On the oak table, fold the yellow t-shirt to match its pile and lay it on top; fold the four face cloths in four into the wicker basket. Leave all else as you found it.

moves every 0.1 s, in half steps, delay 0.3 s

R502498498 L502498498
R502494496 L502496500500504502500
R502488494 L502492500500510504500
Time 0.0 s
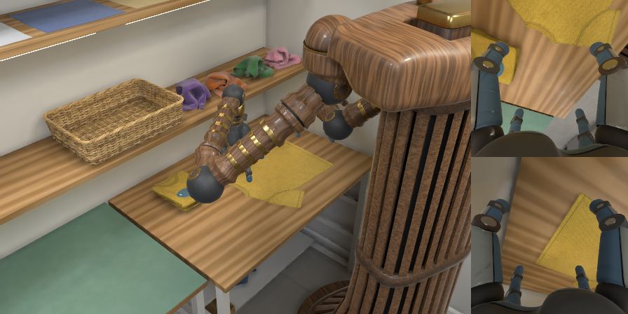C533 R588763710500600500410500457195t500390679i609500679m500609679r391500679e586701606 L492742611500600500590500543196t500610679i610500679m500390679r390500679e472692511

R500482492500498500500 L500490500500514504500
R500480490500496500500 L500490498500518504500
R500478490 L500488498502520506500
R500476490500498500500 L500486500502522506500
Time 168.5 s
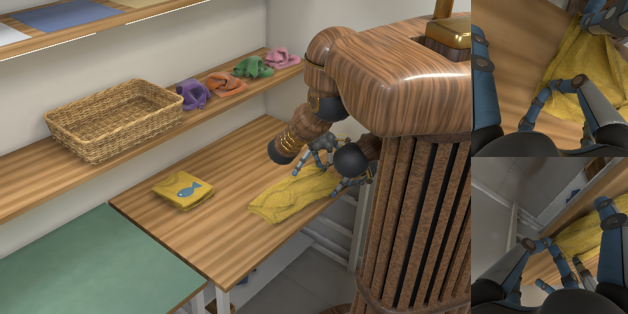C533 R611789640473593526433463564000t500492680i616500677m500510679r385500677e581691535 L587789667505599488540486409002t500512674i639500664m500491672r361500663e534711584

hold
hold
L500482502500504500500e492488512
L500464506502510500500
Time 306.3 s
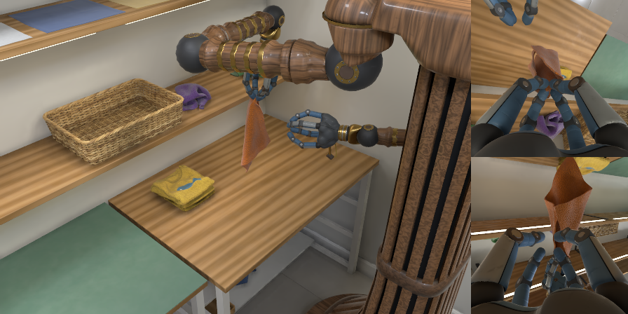C533 R548716631409509540466429438033t500473679i527500679m500527679r473500679e708690568 L514682633481598491531497405007t500513678i514499679m500487680r486500678e468610554

Re508498546
Re506498548
Re504496548
Re504494548
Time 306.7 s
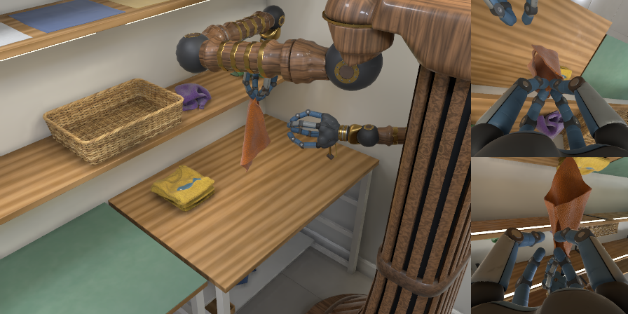C533 R548716631409509540466429438033t500473679i527500679m500527679r473500679e711689577 L514682633481598491531497405007t500513678i514499679m500487680r486500678e468610554

Re502494548
Re502496550
Re500494550 L500498496
Re498494550
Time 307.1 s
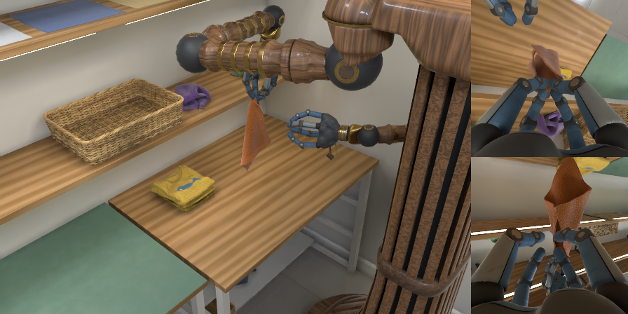C533 R548716631409509540466429438033t500473679i527500679m500527679r473500679e713687588 L514682633481598491531497405007t500513678i514499679m500487680r486500678e468610554

Re496492550
Re494492550
Re494492550
Re492492550
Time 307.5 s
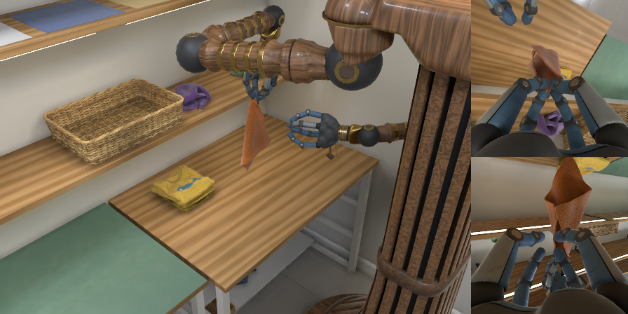C533 R548716631409509540466429438033t500473679i527500679m500527679r473500679e713685599 L514682633481598491531497405007t500513678i514499679m500487680r486500678e468610554

Re490492552
Re488490552
Re486490550
Re484490550
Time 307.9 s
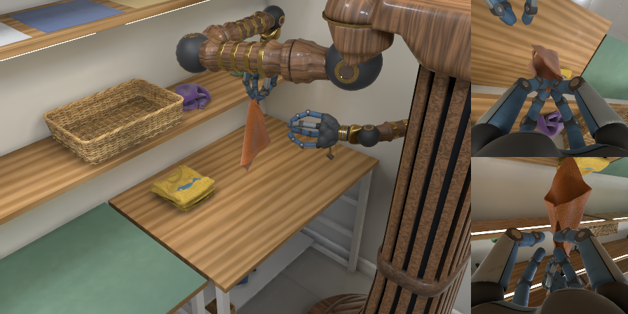C533 R548716631409509540466429438033t500473679i527500679m500527679r473500679e713683610 L514682633481598491531497405007t500513678i514499679m500487680r486500678e468610554

hold
R500498500
hold
hold
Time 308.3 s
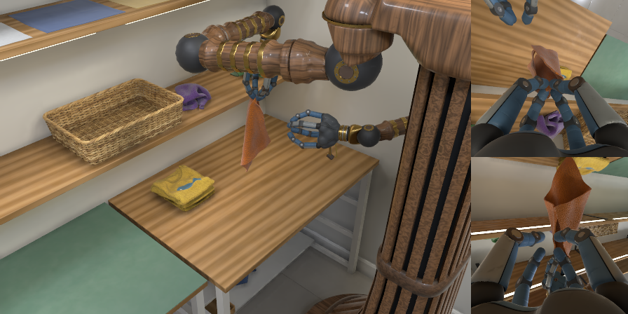C533 R548716631409509540466430438033t500473679i527500679m500527679r473500679e711682617 L514682633481598491531497405007t500513678i514499679m500487680r486500678e468610554

hold
hold
hold
hold
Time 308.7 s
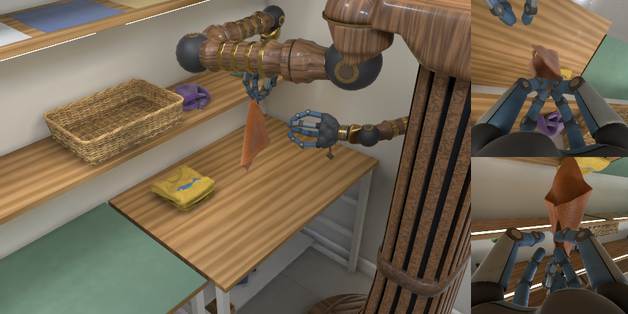C533 R548716631409509540466429438033t500473679i527500679m500527679r473500679e711682617 L514682633481598491531497405007t500513678i514499679m500487680r486500678e468610554

B500501500
B500508500
B500521500
B500535499
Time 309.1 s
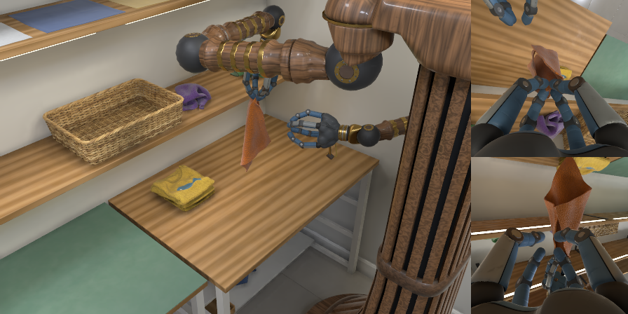C533 R548716631409509540466429438033t500473679i527500679m500527679r473500679e711682617 L514682633481598491531497405007t500513678i514499679m500487680r486500678e468610554

B499547500
B499555501
B499559500
B500557500
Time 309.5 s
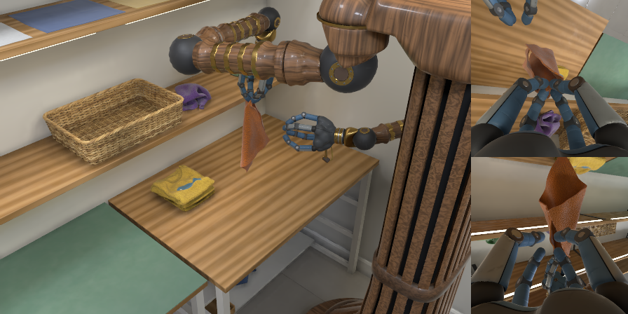C533 R541716624409509540466429438033t500473679i527500679m500527679r473500679e705682611 L507682626480598490531497405007t500513678i514499679m500487680r486500678e462610547

B500552500
B499542500
B499530500
B500516500
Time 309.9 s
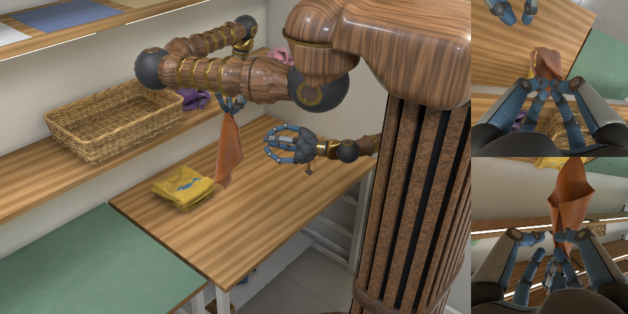C533 R522716604409509540466430438033t500473679i527500679m500527679r473500679e688682592 L488682605481598491531497405007t500513678i514499679m500487680r486500678e445610529

hold
hold
hold
hold
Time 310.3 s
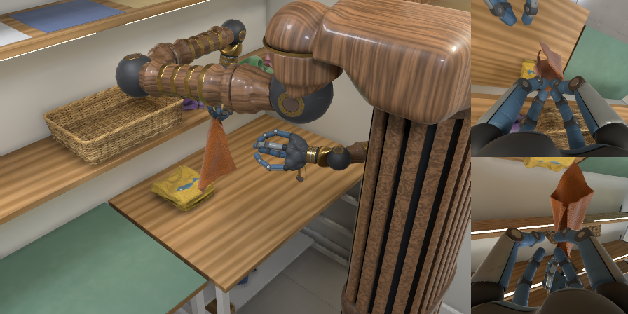C533 R515716595409509541465430438033t500473679i527500679m500527679r473500679e679682582 L480682597481598491531498405007t500513678i514499679m500487680r486500678e435610519

hold
hold
B500500500
hold
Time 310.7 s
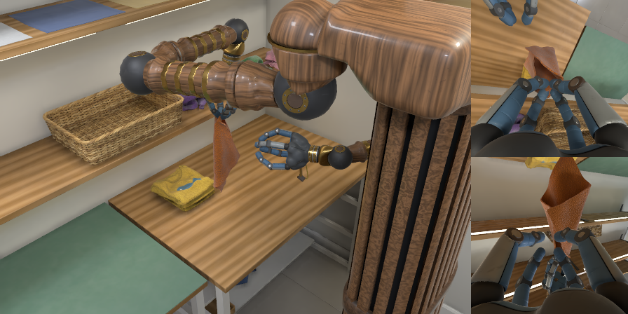C533 R516716597409509541466429438033t500473679i527500679m500527679r473500679e679682582 L482682599481598491531497405007t500513678i514499679m500487680r486500678e436610519

hold
hold
hold
hold
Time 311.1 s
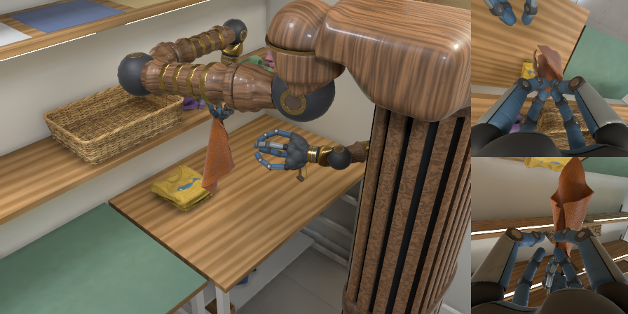C533 R515716597409509541466429438033t500473679i527500679m500527679r473500679e679682582 L481682598481598491531497405007t500513678i514499679m500487680r486500678e436610519

hold
hold
hold
hold
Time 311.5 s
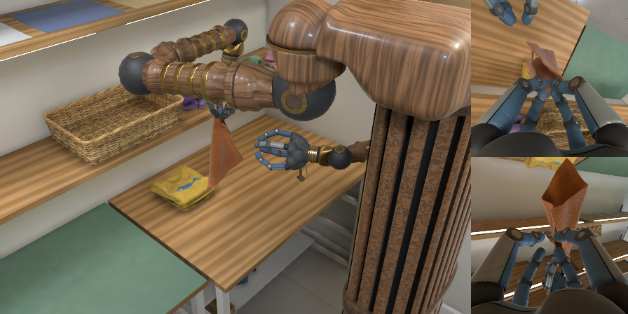C533 R516716597409509541466429438033t500473679i527500679m500527679r473500679e679682582 L482682599481598491531497405007t500513678i514499679m500487680r486500678e436610519

hold
hold
hold
hold
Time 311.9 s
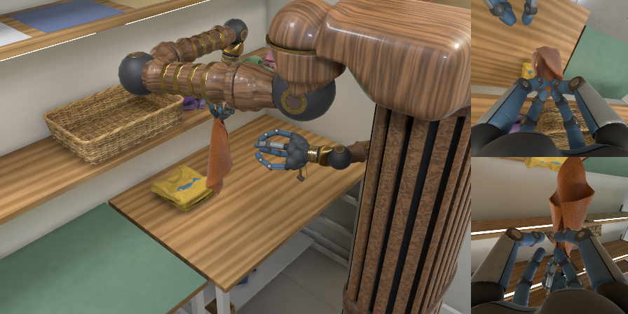C533 R516716597409509541466429438033t500473679i527500679m500527679r473500679e679682582 L482682599481598491531497405007t500513678i514499679m500487680r486500678e436610519

hold
hold
hold
hold
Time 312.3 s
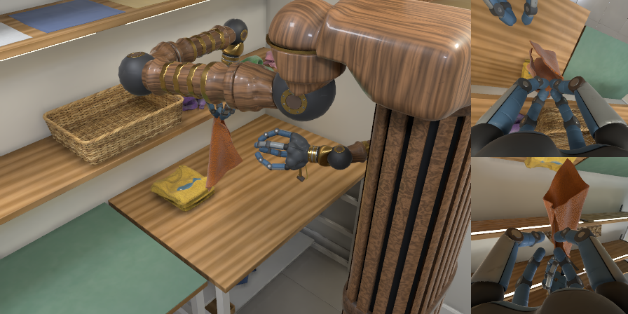C533 R516716597409509541466429438033t500473679i527500679m500527679r473500679e679682582 L481682599481598491531497405007t500513678i514499679m500487680r486500678e436610519

hold
hold
hold
hold
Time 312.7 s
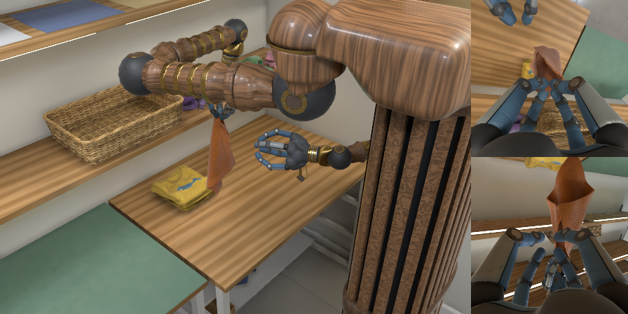C533 R516716597409509541466429438033t500473679i527500679m500527679r473500679e679682582 L482682599481598491531497405007t500513678i514499679m500487680r486500678e436610519

hold
hold
hold
hold
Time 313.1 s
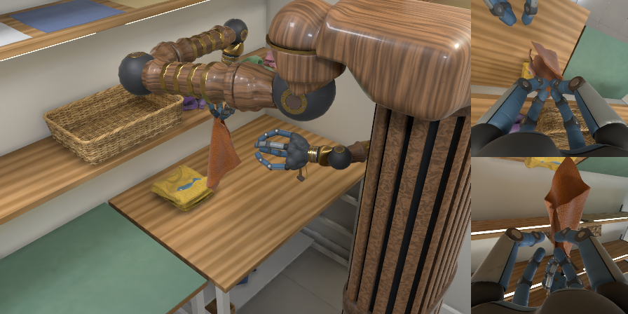C533 R516716597409509541466429438033t500473679i527500679m500527679r473500679e679682582 L481682599481598491531497405007t500513678i514499679m500487680r486500678e436610519

hold
hold
hold
hold
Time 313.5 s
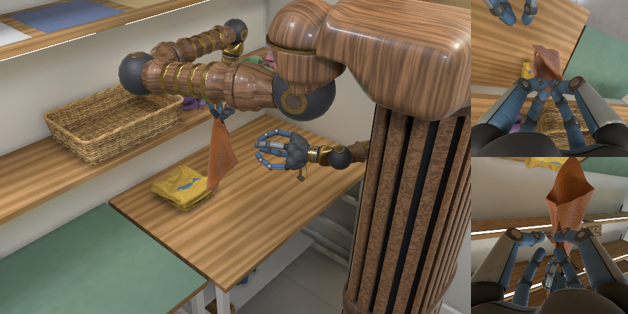C533 R516716597409509541466429438033t500473679i527500679m500527679r473500679e679682582 L482682599481598491531497405007t500513678i514499679m500487680r486500678e436610519

hold
hold
hold
hold
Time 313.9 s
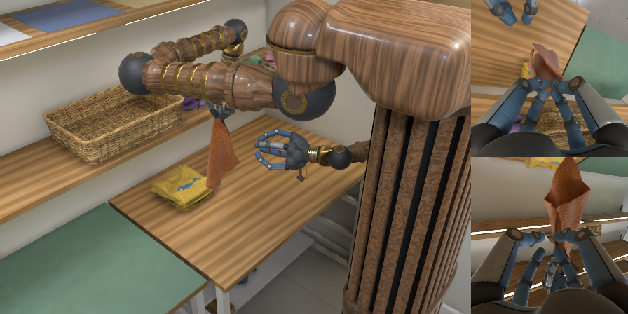C533 R516716597409509541466429438033t500473679i527500679m500527679r473500679e679682582 L482682599481598491531497405007t500513678i514499679m500487680r486500678e436610519

hold
hold
hold
hold
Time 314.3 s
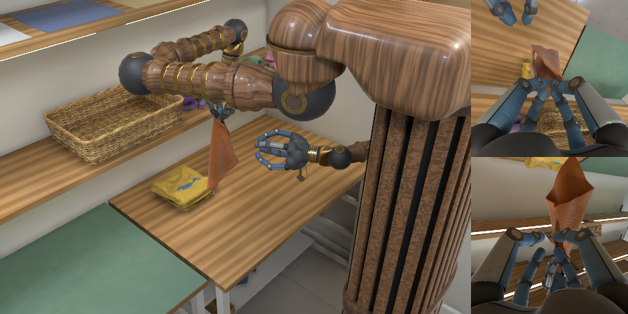C533 R516716597409509541466429438033t500473679i527500679m500527679r473500679e679682582 L482682599481598491531497405007t500513678i514499679m500487680r486500678e436610519

hold
hold
hold
hold
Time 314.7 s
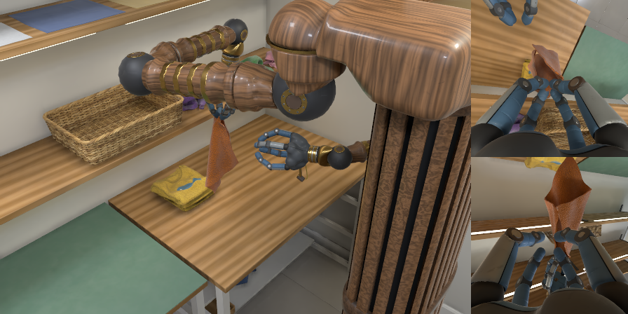C533 R516716597409509541466429438033t500473679i527500679m500527679r473500679e679682582 L482682599481598491531497405007t500513678i514499679m500487680r486500678e436610519

hold
hold
hold
hold
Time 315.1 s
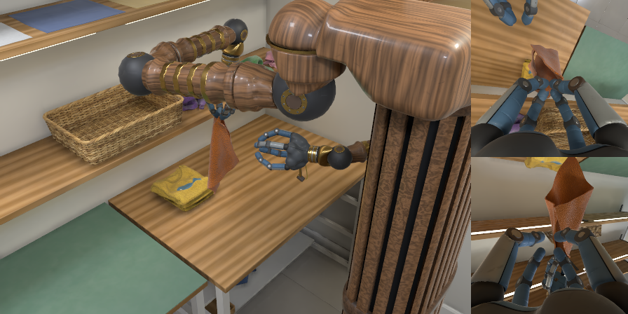C533 R516716597409509541466429438033t500473679i527500679m500527679r473500679e679682582 L482682599481598491531497405007t500513678i514499679m500487680r486500678e436610519

hold
hold
hold
hold
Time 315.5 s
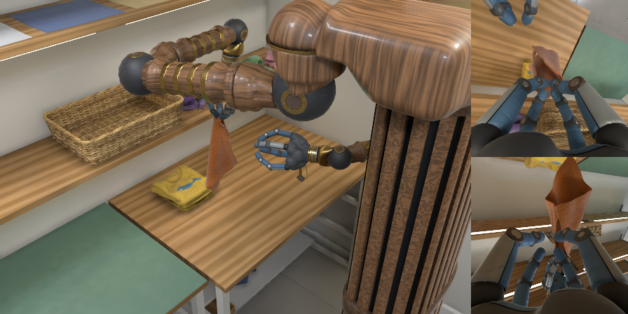C533 R516716597409509541466429438033t500473679i527500679m500527679r473500679e679682582 L482682599481598491531497405007t500513678i514499679m500487680r486500678e436610519

hold
hold
hold
R494494496500502500500
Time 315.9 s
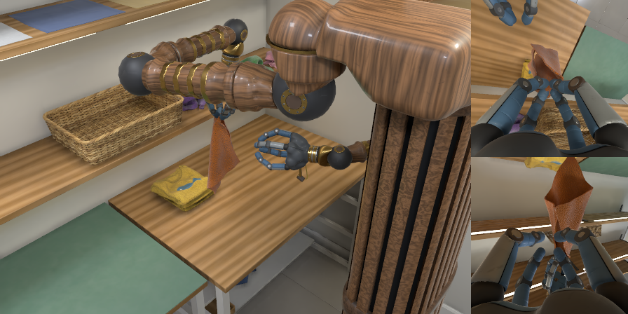C533 R516716597409509541466429438033t500473679i527500679m500527679r473500679e679682582 L482682599481598491531497405007t500513678i514499679m500487680r486500678e436610519

R486488496500506500500
R480482496500508500500
R478480496500508500500
R474478496502508500500
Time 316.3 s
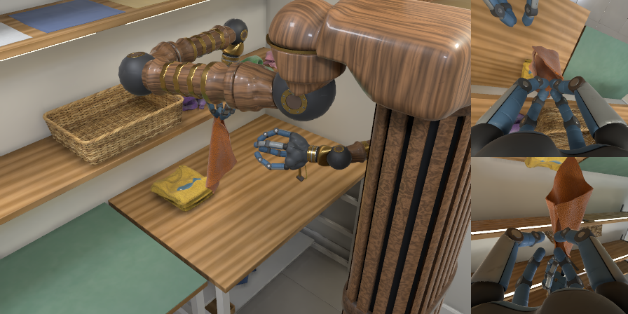C533 R515716597410509542465429439033t500473679i527500679m500527679r473500679e679682582 L482682599481598491531497405007t500513678i514499679m500487680r486500678e436610519

R472478496502510500500
R470478498500510500500
R468478500500510500500
R468480502502508502500
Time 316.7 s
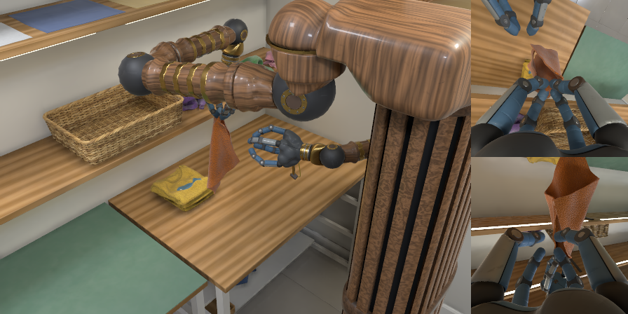C533 R509711597412508547461430440033t500473679i527500679m500527679r473500679e674687579 L481682599481598491531497405007t500513678i514499679m500487680r486500678e436610519

R466482506502508502500
R466484510500508502500
R466488512500506502500e458522494
R468492514502504500500
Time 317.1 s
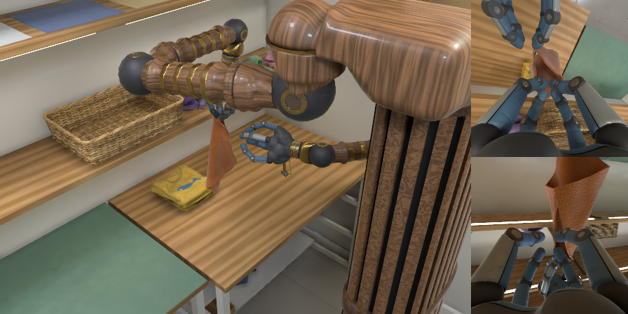C533 R502707598416507553458430443033t500473679i527500679m500527679r473500679e666693575 L481682599481598491531497405007t500513678i514499679m500487680r486500678e436610519

R470496516502504500500
R472498516
R476498516500502502500
R478498514500502502500
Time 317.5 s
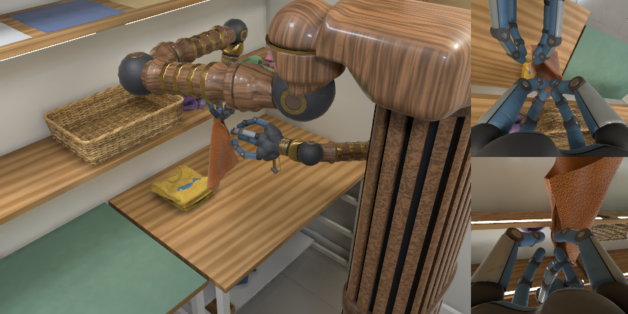C533 R495705602418506557456430444033t500473679i527500679m500527679r473500679e657698572 L481682599481598491531497405007t500513678i514499679m500487680r486500678e436610519

R482500512
R490500506
hold
hold
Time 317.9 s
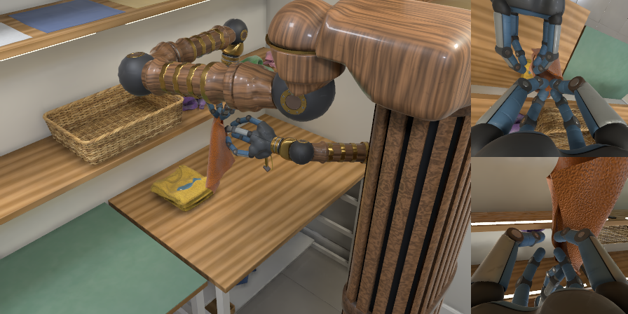C533 R489705606419505558455429445033t500473679i527500679m500527679r473500679e651701570 L481682599481598491531497405007t500513678i514499679m500487680r486500678e436610519

hold
hold
hold
hold
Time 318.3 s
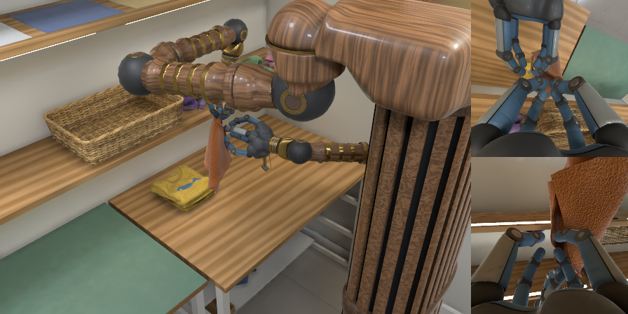C533 R488705607419506558455429445033t500473679i527500679m500527679r473500679e650701570 L481682599481598491531497405007t500513678i514499679m500487680r486500678e436610519

hold
hold
hold
hold
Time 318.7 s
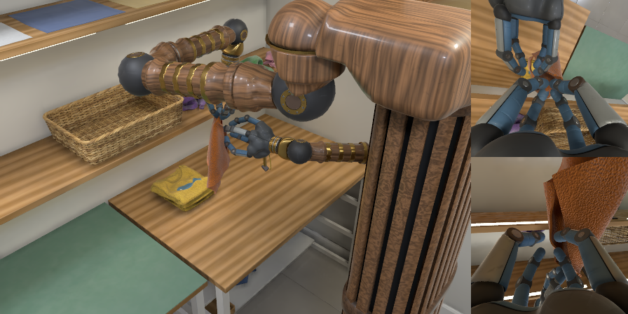C533 R488705607419506558455429445033t500473679i527500679m500527679r473500679e650701570 L481682599481598491531497405007t500513678i514499679m500487680r486500678e436610519

hold
hold
hold
hold
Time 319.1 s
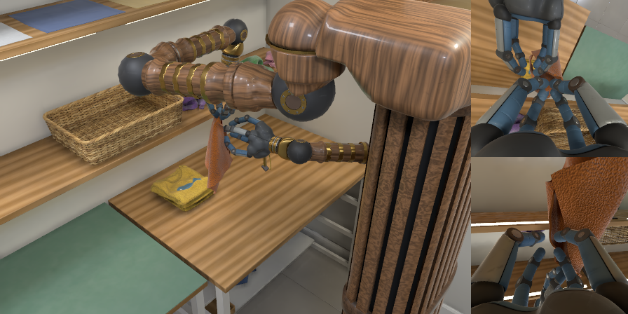C533 R488705606419506558455429445033t500473679i527500679m500527679r473500679e650701570 L481682599481598491531497405007t500513678i514499679m500487680r486500678e436610519

hold
hold
hold
hold
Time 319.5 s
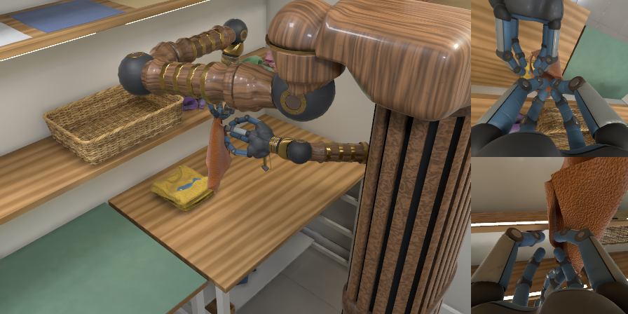C533 R488705607419506558455429445033t500473679i527500679m500527679r473500679e650701570 L481682599481598491531497405007t500513678i514499679m500487680r486500678e436610519

hold
hold
hold
hold
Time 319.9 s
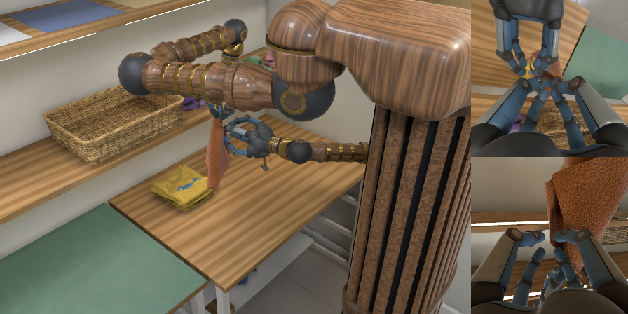C533 R488705607419506558455429445033t500473679i527500679m500527679r473500679e650701570 L481682599481598491531497405007t500513678i514499679m500487680r486500678e436610519

hold
R502506498
R502516498502502502500
R500524498
R500526498502500502500
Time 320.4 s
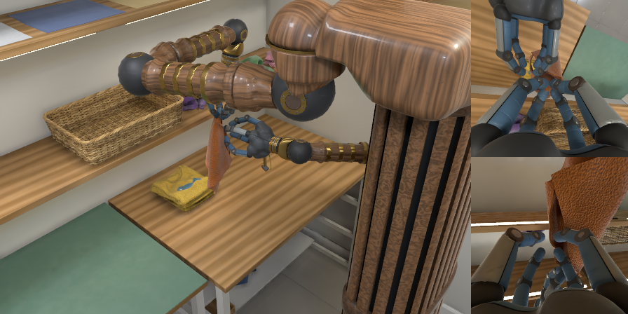C533 R488705607419506558455429445033t500473679i527500679m500527679r473500679e650701570 L481682599481598491531497405007t500513678i514499679m500487680r486500678e436610519

R502530498
R502534498
R500536498502500502500e492502504
R500536498
